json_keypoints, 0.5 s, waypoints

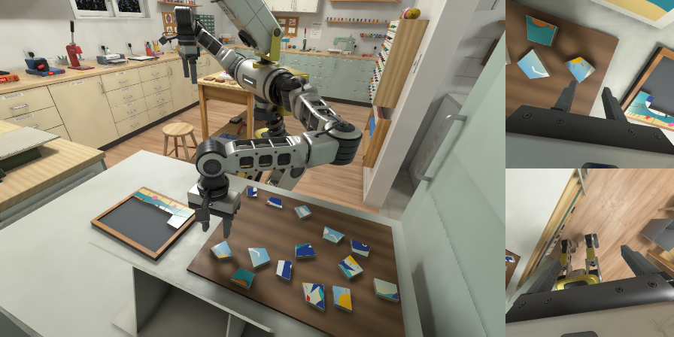R 298 -167 296, 0 0 -100, 0 -100 0, 110. L 418 444 64, 0 0 -100, 69 -73 0, 47. Base. Camera 533 826 510, -40 -73 -55, -89 46 4
{"right": {"points": [298.2, -166.7, 416.3, 298.2, -101.7, 296.3, 298.2, -231.7, 296.2]}, "left": {"points": [417.8, 443.8, 183.6, 441.5, 419.0, 63.7, 395.3, 468.0, 63.4]}, "base": [0.0, 0.0, 0.000]}

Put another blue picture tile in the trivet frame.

{"right": {"points": [298.0, -166.8, 416.0, 298.0, -101.8, 296.0, 298.0, -231.8, 296.0]}, "left": {"points": [304.8, 588.0, 173.3, 329.7, 564.9, 53.4, 280.6, 610.8, 53.2]}}
